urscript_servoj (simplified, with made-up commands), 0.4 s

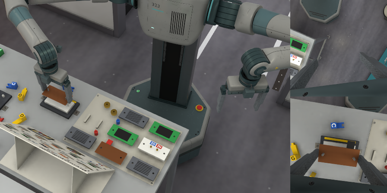R joints 98 64 -100 118 -88 87 -117, 513 -364 937, 0 0 -100, 17 99 0, 120. L joints 130 66 -110 124 112 -95 78, 449 360 1092, 0 0 -100, -39 92 0, 128. Torso joints 675. Base. Camera 1326 264 2279, -56 -17 -81, -31 95 2
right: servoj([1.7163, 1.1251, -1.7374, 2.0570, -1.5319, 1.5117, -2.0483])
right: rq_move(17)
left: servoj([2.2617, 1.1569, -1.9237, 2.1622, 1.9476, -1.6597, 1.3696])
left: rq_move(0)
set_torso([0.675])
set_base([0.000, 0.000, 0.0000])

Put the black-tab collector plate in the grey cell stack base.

right: servoj([1.6943, 1.1247, -1.7440, 2.0574, -1.5529, 1.4921, -2.0464])
right: rq_move(26)
set_base([0.000, 0.000, 0.0002])
